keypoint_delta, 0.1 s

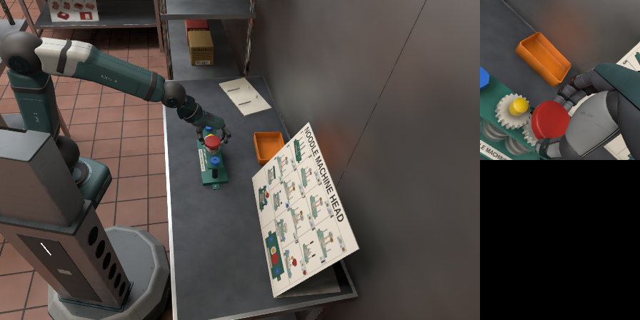R -41 752 776, 1 100 0, 99 -1 15, 48, tips 15 15 124, 24 78 125, 7 78 125. Base. Camera 883, 5 73 68, 100 -7 0

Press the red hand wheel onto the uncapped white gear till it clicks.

R501513500512499502483501498t503537489i498482497m500482495 B500500500
